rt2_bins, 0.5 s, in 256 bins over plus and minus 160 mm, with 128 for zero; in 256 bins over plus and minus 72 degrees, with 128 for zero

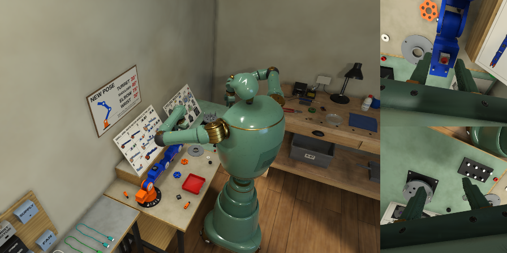R 436 -240 248, 1 1 -100, -89 45 0, 65. L 436 213 194, 0 0 -100, 88 47 0, 43. Base. Camera -744 947 1354, 65 -45 -62, -57 -82 -1

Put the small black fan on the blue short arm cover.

0 128 128 128 128 128 128 104 64 186 145 124 128 114 156 128 128 128
